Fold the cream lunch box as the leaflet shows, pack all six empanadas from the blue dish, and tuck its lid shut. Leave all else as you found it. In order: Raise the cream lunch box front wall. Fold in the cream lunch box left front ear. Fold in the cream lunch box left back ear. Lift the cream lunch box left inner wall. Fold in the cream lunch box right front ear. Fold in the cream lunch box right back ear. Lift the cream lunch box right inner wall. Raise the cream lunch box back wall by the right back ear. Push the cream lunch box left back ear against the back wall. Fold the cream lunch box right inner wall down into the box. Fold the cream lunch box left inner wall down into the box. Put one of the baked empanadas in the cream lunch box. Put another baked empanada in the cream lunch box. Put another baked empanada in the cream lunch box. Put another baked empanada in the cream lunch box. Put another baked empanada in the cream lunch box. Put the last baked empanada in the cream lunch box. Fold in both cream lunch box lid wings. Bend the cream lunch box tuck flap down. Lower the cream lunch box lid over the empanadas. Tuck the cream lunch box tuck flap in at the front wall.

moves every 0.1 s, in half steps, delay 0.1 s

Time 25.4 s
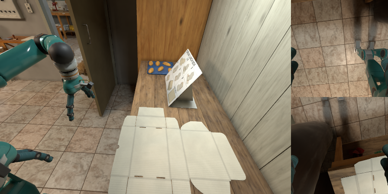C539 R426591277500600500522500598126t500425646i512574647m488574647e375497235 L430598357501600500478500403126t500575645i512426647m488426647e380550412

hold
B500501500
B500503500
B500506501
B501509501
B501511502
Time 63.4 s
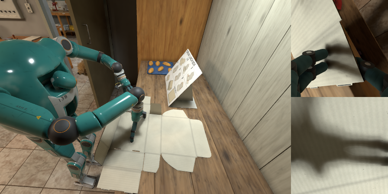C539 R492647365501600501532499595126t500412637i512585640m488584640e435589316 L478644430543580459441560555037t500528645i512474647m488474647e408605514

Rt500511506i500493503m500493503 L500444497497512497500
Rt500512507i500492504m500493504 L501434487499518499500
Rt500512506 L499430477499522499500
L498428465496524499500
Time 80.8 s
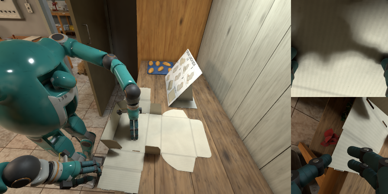C539 R451638300549583526573444539024t500479645i512520647m488520646e357576252 L486644365501600499492501600126t500575645i512426646m488426647e450581432

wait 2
Li500505502
R504502498
R507502498
hold
R504502498 Lt500488504
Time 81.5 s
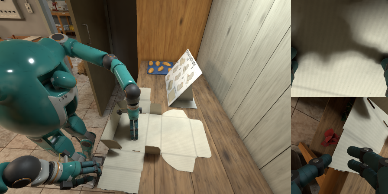C539 R452638300549583526573445539024t500479645i512520647m488520646e358576252 L486644365501600499492501600126t500575645i512426646m488426647e450581432

R503502497
Li500504502
R504506498t500494501i500505500m500505501
R506522500501500499500i500506500m500506501
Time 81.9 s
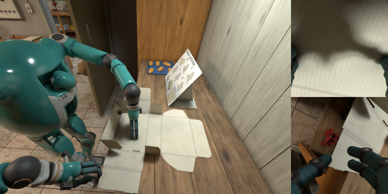C539 R452639300549583526573444539029t500477645i512522647m488522647e358576252 L486644365501600499492501600126t500575645i512426647m488426647e450581432

R504538501503500497500t500495500m500505500 L501524501
R504544501503500497500 Lm500507502
R511540500501500496500
R534524496
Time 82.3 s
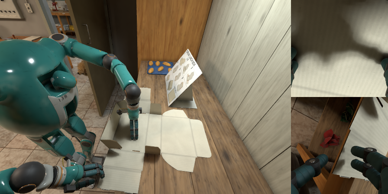C539 R454647300551581528572442538035t500473645i512526647m488526646e357583254 L486644365501600499492501600126t500575645i512426647m488426646e450581431

R549508494 Lm500507503
R547502494 Lt500489504
R532498495
R517482497501498499500
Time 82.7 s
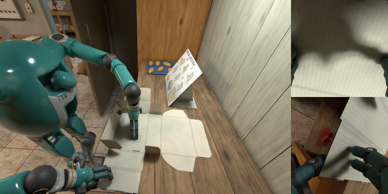C539 R462647299551581528572442538036t500473645i512526647m488526646e364588255 L487644365501600499492501600126t500575645i512426647m488426647e450581431

R508464500503494497500 L500524500
R503450503503490497500
R502440507503486497500
R502432516501480499500
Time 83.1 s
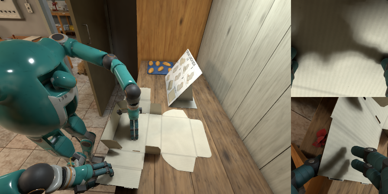C539 R462634300551579534566439543036t500473645i512526647m488526646e364582254 L487644365501600499492501600126t500575645i512426647m488426647e450581431

R504428525501476499500
R507428539503474497500
R507430554503470497500
R508438565503466500500t500501500
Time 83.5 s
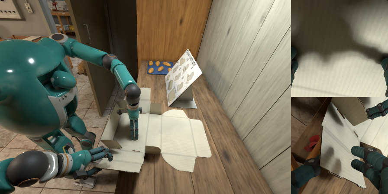C539 R463620309545578543556437554037t500472645i512526647m488526646e368578253 L487644365501600499492501600126t500575645i512426647m488426647e450581431

R509446575501464501500 Lt500489504
R511458585499462501500
R511470590499464501500t500502500
R511484590497468503500 Li500504501
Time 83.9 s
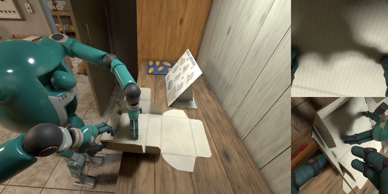C539 R464610328531578554540438568037t500472646i512526647m488526646e384581258 L487644365501600499492502600126t500576645i512426647m488426647e450581432

R511496585497472503500
R511508579496476502500
R509514566496482502500t500502500 Li500504501m500506502
R505512538
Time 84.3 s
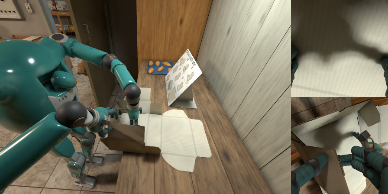C539 R466611346519581556527441576037t500472646i512526647m488526646e400585266 L487644365501600499492502600126t500576645i512426646m488426647e450581432

R503502503499498501500
R499486455494500503500 Lt500489504
R496472417489500506500
R493468397483496506500
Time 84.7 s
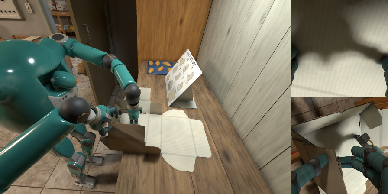C539 R464606334517585550528447580035t500474646i512526647m488526646e398581264 L487644365501600499492501600126t500576645i512426646m488426647e450581431

R501470402476492505500
R537486444463490501500
R577506488453488497500t500499499 L501524501503500503500i500503502
R611520511452486496500
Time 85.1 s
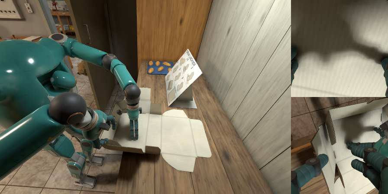C539 R474605324513596526520472594035t500474645i512526647m488526646e405573267 L487644365501600499492501600126t500575645i512426646m488426646e450581431

R623526512457488493500t500499500
R611532508470492494500
R596536506481496496500
R588540503486498498500 Lt500490504
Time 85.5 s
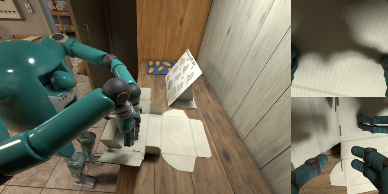C539 R494610325514599508515490598036t500473645i512526647m488526646e424571284 L487644365501600499492501600126t500575645i512426647m488426646e450581431

R579546503487498496500
R572552505487496496500
R561550502487496496500 Lm500506503
R535532500
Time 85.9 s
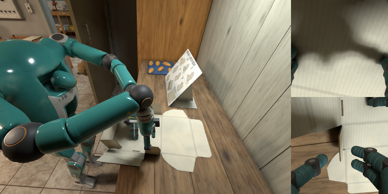C539 R509620325515599499512499599036t500473646i512526647m488526646e432572298 L487644365500600499492501600126t500575646i512426647m488426647e450581431

Lt500490503
R504504498
hold
R506506500t500505500i500494500m500495500 L500526500m500506502
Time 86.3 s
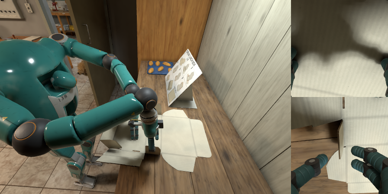C539 R510621325517599498512500599036t500473646i512526647m488526646e432573298 L487644365501600499492502600126t500575645i512426647m488426647e450581431

R506516500 L500528500
R508526500t500505500i500494500 L500530500
R508530500t500505500i500494499m500495500
R508530500t500505500i500494499m500495500 L501530501
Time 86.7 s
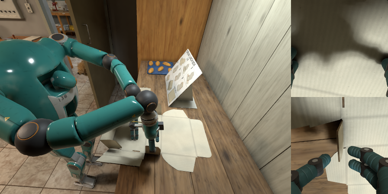C539 R511626325517599498512500599022t500480646i512518647m488520646e433575300 L487644365501600498492502600126t500576645i512426647m488426647e450581431

R508530497t500505500i500494500
R510528498t500505500i500495500m500495500
R507518498500498500500t500505500i500495500m500495500
Rt500505500i500495500m500495500
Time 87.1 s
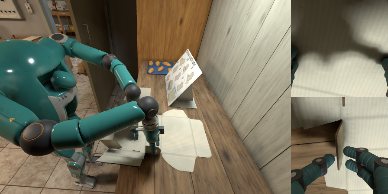C539 R512630325517599498511500599010t500486646i512512647m488514646e433577301 L487644365501600498492502600126t500576645i512426647m488426647e450581431

Rt500505500i500495500m500495500 Lt500489504i500503501
R500500500500500497500t500505500i500495500m500495500 Lm500505502
R484496502498500490500t500505500i500495500m500495500
R468492505498500482500t500501500i500499500m500495500e466506435
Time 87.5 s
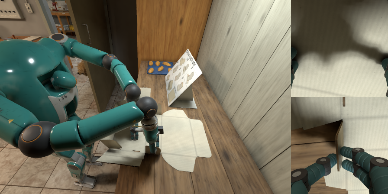C539 R510629326522597497511500599001t500490646i512508648m488509647e431578297 L487644365501600498492502600126t500576645i512426647m488426647e450581431

R458492504498500479500t500499499m500495500
R455496504498500479500t500507497i500493497m500497498 Li500503501
R456498506499500477500t500517492i500487494m500491495
R458504507498500479500t500524487i500482491m500486492 Lt500488505
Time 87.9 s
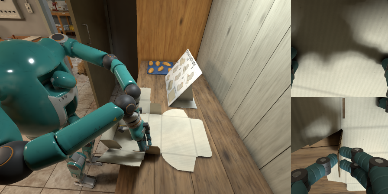C539 R500628327540592495511500599000t500492645i512507647m488507646e421580283 L487644365501600498492502600126t500576645i512426647m488426647e450581431

R456510506498500482500t500523487i500481491m500484492
R455514507500500483500
R455520507 Lm500505501
R459526505500500503500m500485493
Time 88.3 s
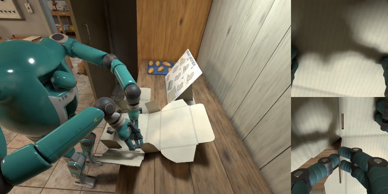C539 R491630329550587494511500599000t500492645i512505647m488506645e414583276 L487644365501600499492501600126t500576646i512426647m488426646e450581431

R465532505502500513500i500484491
R468540505502500521500
R472546504502500527500t500520488m500482492 Lt500489504i500503501
R480548501502500527500 L501526501
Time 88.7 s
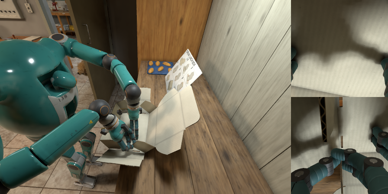C539 R484637330538592496511500599000t500494644i512496642m488508646e413585276 L487644365500600499492501600126t500575646i512426646m488426646e450581431

R492544500502500518500 L501514501
R500536497 L501502501m500506503
R504524496500502506500 L500488500t500490503
L501480499t500493502
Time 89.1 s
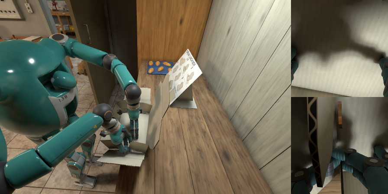C539 R482641330533594497511499599000t500495644i512496641m488508646e413587277 L487642365500600500491500600123t500568648i512428647m488429648e450580431

L501484499t500501499i500499500m500499500
Lt500508497m500496498
Rt500518490i500493497m500482491 Lt500508497
Lt500506498i500499500m500497499
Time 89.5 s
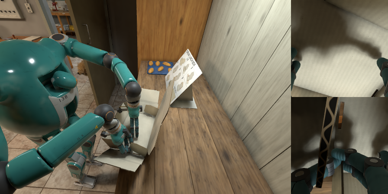C539 R483641330533594497511499599000t500495644i512496642m488507646e413587277 L487640365500600500492500600126t500572647i512427647m488428647e450579431

hold
hold
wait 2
R500514500 L500506500
R500518500
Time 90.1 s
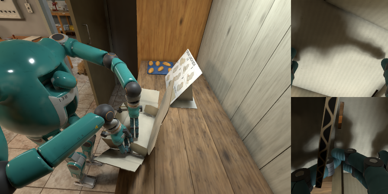C539 R483642330533594497511499599000t500495644i512496642m488507645e414587277 L487640365500600500492500600126t500575646i512426647m488426647e450579431

hold
hold
R501512496
hold
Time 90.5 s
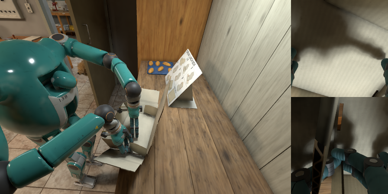C539 R483642330533594497511499599000t500495644i512496642m488507645e413587277 L487640365500600500492500600126t500575646i512426647m488426647e450579431

hold
R501512499
R501514499
R501514499
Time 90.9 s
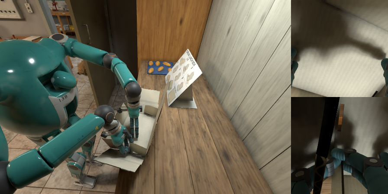C539 R483643330533594497511499599000t500495644i512496642m488507645e413588277 L487640365500600500492500600126t500575646i512426647m488426647e450579431

hold
hold
L500486500t500496500i500504500m500504500
L500470500t500488500i500512500m500512500
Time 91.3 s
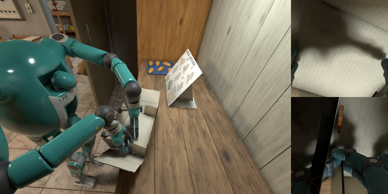C539 R483643330533594497511500599000t500495644i512496642m488507645e413588277 L487639365500600500492500600126t500574646i512427647m488427647e450578431

L503464500t500489500m500511500
L503466503t500490499i500510499m500510499
L504468504t500493499i500510499m500511499
L506472505t500494500i500511500m500511500
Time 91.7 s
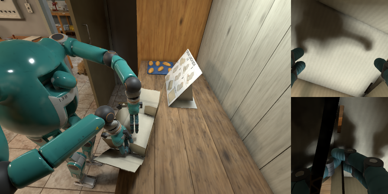C539 R483643330533594497511500599000t500495644i512496642m488507645e413588277 L487632366500600500492500600104t500561646i512440647m488440647e451574432

L507474507500506497500t500494500i500512500m500512500
L509474508498512493500t500494500i500512500m500513500
L513474515498514490500t500493500i500512500m500512500
Rt500517491m500482491 L518476519500514492500t500492500i500512500m500512500
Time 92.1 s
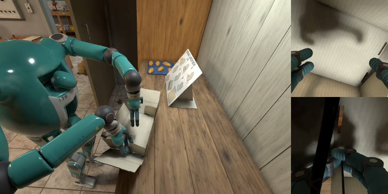C539 R483644330533594497511499599000t500495644i512496642m488507645e413588277 L489626368504600499498501600082t500554646i512455647m488455646e453571436

L521478525500514492500t500491500i500512500m500512500
L521482525500514492500t500491500i500512500m500512500
L519486526500514492500t500491500i500512500m500512500
L519492526500512492500t500490500i500511500m500510500
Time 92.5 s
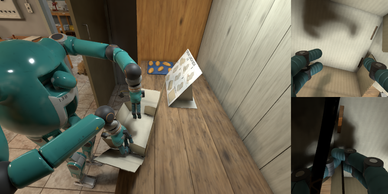C539 R483644330533595497511499599000t500495644i512496642m488507645e413588277 L493621373511599498508501600057t500543646i512469647m488469647e454569442

L516496526498510493500t500488500i500505500m500505500
L515500525498510493500t500488500i500504500m500504500
L515502525500510494500t500488500m500502500
L513504524501508496500t500493498i500508498m500507498
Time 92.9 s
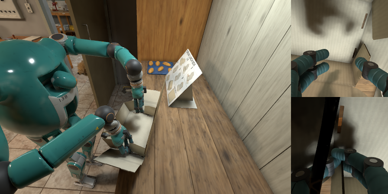C539 R483644330532595497511500599000t500495644i512496642m488507645e413588277 L497620379516599496517501599036t500530646i512477647m488477647e454569449

L512502525500508494500t500497500i500501500m500501500e499494527
L514502526498508496500t500494498i500504499m500504499e499494530
L514502526498508496500t500486496i500509498m500509498
L512508528500508494500t500499501i500498501m500498501
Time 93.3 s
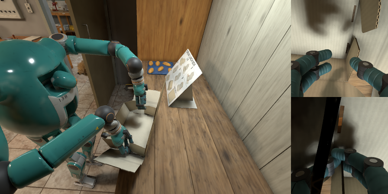C539 R483644330533595497511500599000t500495644i512496642m488507645e413588277 L500620384520598494523501597024t500522644i512481646m488481646e454569456

L512504528500508494500t500504502i500495501
L511504527500506497500
L508504515500504497500
hold
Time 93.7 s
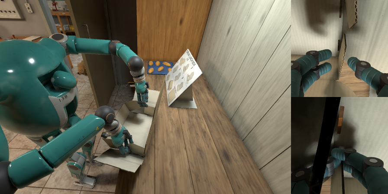C539 R483644330532595497511500599000t500495644i512496642m488507645e413588277 L502621390523597493528500596026t500522645i512479646m488479647e454569461

Lm500499500
L500500500
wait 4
L501500499
L503498500
hold
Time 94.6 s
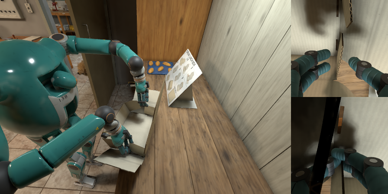C539 R483644330532595497511500599000t500495644i512496642m488507645e413588277 L502621390523597493528500596028t500523645i512478646m488478647e454569461

hold
L501500499
hold
Rm500481490 L501508499t500495500i500505500m500506500
L507528498
L511544497t500495500i500505500m500506500
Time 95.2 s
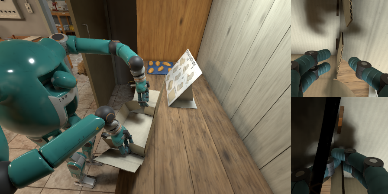C539 R483644330532595497511500599000t500495644i512496642m488507645e413588277 L503622390523597493528500596023t500520645i512480647m488481647e454570460

L513546495t500495500i500505500m500506500
L513546495t500495500i500505500m500506500
L513546495t500495500i500505500m500506500
L511538497t500495500i500505500m500506500
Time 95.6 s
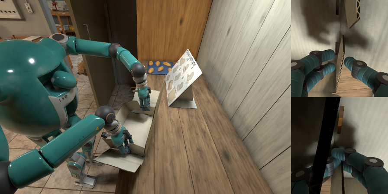C539 R483644330532595497511500599000t500495644i512496642m488507645e413588277 L506633389523597493529500596009t500514645i512487647m488489647e453576458

L506518500t500495500i500505500m500506500
Lt500495500i500505500m500506500
Lt500501500i500505500m500501499
Lt500499500i500503500m500503499
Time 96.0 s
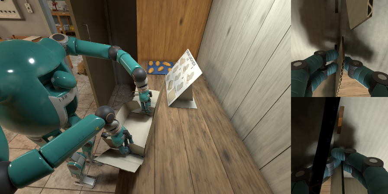C539 R483644330532595497511500599000t500495644i512496642m488507645e413588277 L507635389524597493529500596001t500510646i512492647m488492648e453577457

Lt500491496i500505497m500509496
L499504499t500482491i500510494m500515493
L497508497t500476487i500515492m500520490
L496512499
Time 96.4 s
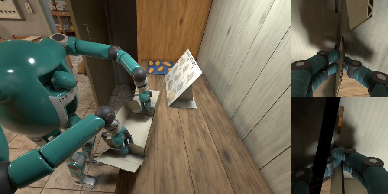C539 R483644330532595497511500599000t500495644i512496642m488507645e413588277 L507636389524597493529500596000t500508645i512494645m488493647e453577457

L494516500t500479488
L496516502
hold
L499514501
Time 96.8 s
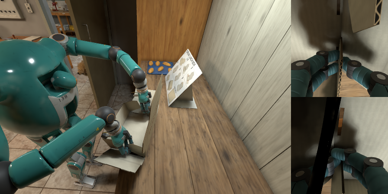C539 R483645330532595497511500599000t500495644i512496642m488507645e413588278 L506637389524597492529500596000t500508645i512494645m488494646e453578457

hold
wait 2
Rt500510495i500496498m500489495 L500514500
Rt500501500i500499500m500499500 L500516500
Rt500499500i500501500m500501500
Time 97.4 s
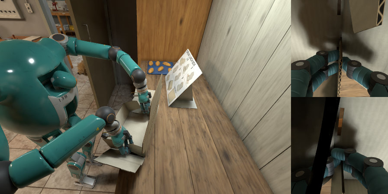C539 R483644330532595497511500599000t500494645i512496643m488508646e414588278 L506637388524597493528500596000t500508645i512494646m488494646e453578457

R501498499500502500500t500497500i500503500m500502500
R503484497500510503500t500496500i500504500m500503499
R503464497500518503500t500493500i500512502m500507500
R501450499500520506500t500484501i500520504m500516501
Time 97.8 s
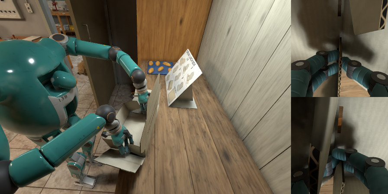C539 R483639330530595494520500598002t500489645i512503643m488514646e415587278 L506637388524597493529500596000t500508645i512494646m488494646e453578457

R500440497502518507500t500476501i500526505m500522501
R498426496506510508500t500479501i500527503m500519501 L502512504
R493416493513502510500t500487500m500511500 L499512510501498501500i500516492m500517492
R483414484521508509500 L493512519501494501500
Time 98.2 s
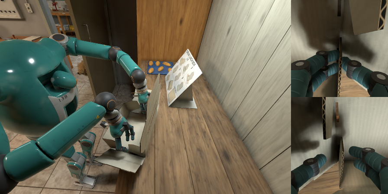C539 R482624329524597497526496596047t500467646i512529647m488533647e416579277 L506637389524597492528500596000t500508645i512494646m488494646e453578458

R471420467530520509500i500505500 L490512529502492504500
R457426443536528509500t500499500i500503500 L484512537502492504500
R450436419538530509500e410468429 L481510540501492501500
R458462411540530505500 L480510542501490501500
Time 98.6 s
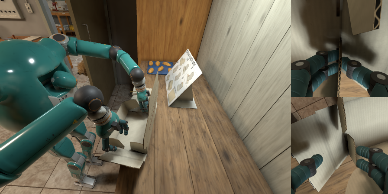C539 R473608317520596518545474586052t500465646i512534647m488535647e403572265 L503637395525597493523501597000t500508645i512494646m488494646e452578464

R473494412538528497500 L481510543503490503500
R489540427536524488500 L483510542503490503500e493496534
R498576443535522481500 L481510540501490501500
R503592470529512478500 L483510536501490501500
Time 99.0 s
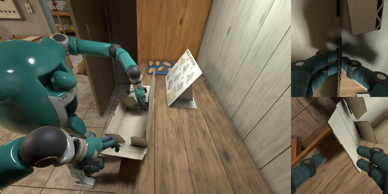C539 R469617300535584542555445563053t500465646i512534647m488535647e380575255 L499637403525597495515501599000t500508645i512494646m488494646e450578473

R507588493523500478500 L487510532502492504500
R507556501514498488500 L492510520
hold
hold
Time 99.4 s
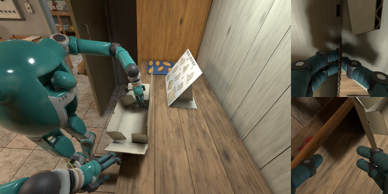C539 R470626300541577549550436558053t500465646i512534647m488535647e373583255 L498637406525597496513501599000t500508645i512494646m488494646e449578476

L497510506
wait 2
R500500503
R499500504
hold
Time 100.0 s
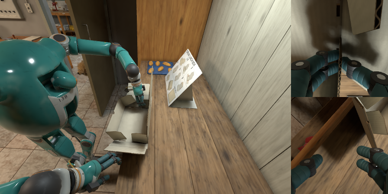C539 R470626301541577549551436558053t500465646i512534647m488535647e374583255 L498637406524597496513501599000t500508645i512494646m488494646e449578476

hold
hold
R512502517503494497500
R522502532505488494500
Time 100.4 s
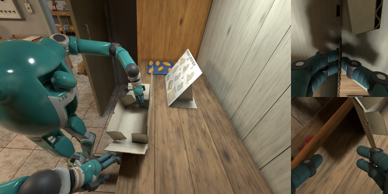C539 R472626303541576551548435559053t500465646i512534647m488535647e375584256 L498637406525597496513501599000t500508645i512494646m488494646e449578476

R521492545507484496500
R516480550506482497500
R513484559506478497500
R512494563506474497500
